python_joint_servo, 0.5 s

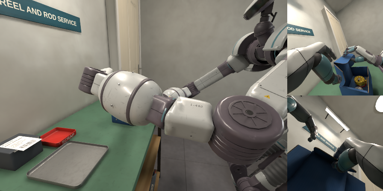R joints 75 24 -71 100 -71 -75 94, 838 6 1038, 99 -14 -7, 7 0 100, 0, tips 22 48 152, 30 68 155, 6 68 154. L joints 86 45 -47 77 134 -58 -55, 840 175 1052, 5 -70 -71, -38 65 -66, 70, tips 21 -13 153, 30 -103 154, 6 -103 154. Torso joints 423. Base. Camera 518 856 1211, 23 -94 -27, -97 -23 -1
right.servo_j([1.315, 0.427, -1.240, 1.738, -1.248, -1.310, 1.643])
right.gripper.move(0.000)
right.move_thumb(0.022, 0.048, 0.152)
right.move_index(0.030, 0.068, 0.155)
right.move_middle(0.006, 0.068, 0.154)
left.servo_j([1.497, 0.792, -0.820, 1.345, 2.339, -1.006, -0.966])
left.gripper.move(0.070)
left.move_thumb(0.021, -0.013, 0.153)
left.move_index(0.030, -0.103, 0.154)
left.move_middle(0.006, -0.103, 0.154)
torso.move(0.423)
base.move(0.000, 0.000, 0.000)

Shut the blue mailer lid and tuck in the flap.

right.servo_j([1.310, 0.422, -1.241, 1.712, -1.240, -1.297, 1.660])
right.move_thumb(0.023, 0.060, 0.147)
right.move_index(0.029, 0.057, 0.151)
right.move_middle(0.006, 0.063, 0.152)
left.servo_j([1.499, 0.788, -0.821, 1.337, 2.339, -1.010, -0.967])
left.move_thumb(0.022, -0.012, 0.153)
